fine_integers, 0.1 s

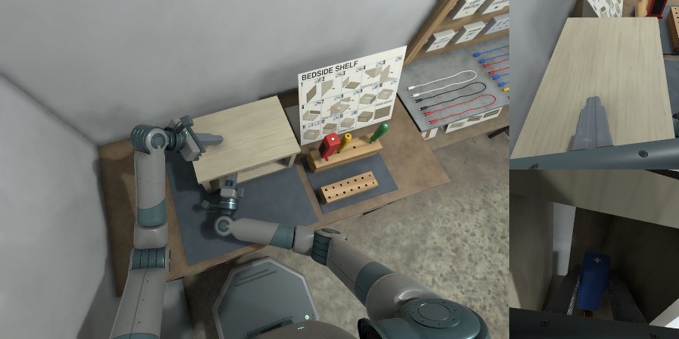R 641 -71 970, 90 -42 12, -10 9 99, 41. L 676 -25 1043, 18 -65 -74, -97 -26 0, 0. Base. Camera 266 -16 1810, 33 -11 -94, -31 -95 0
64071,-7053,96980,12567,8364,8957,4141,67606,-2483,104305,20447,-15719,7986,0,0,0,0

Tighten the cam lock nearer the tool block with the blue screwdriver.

64308,-8117,96979,12553,8076,8809,3146,67584,-2462,102956,20651,-15800,7684,18,4,10,-4
